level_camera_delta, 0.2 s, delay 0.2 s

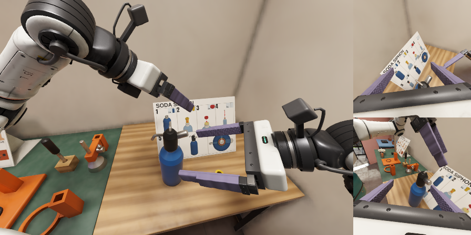R 47 252 193, -81 48 35, 39 -1 92, 128. L -14 172 330, 50 68 53, 72 1 -69, 128. Base. Camera 542, 0 60 80, 100 0 0

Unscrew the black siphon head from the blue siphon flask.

R494603529502526504500 L506511479499570500463 B500500500
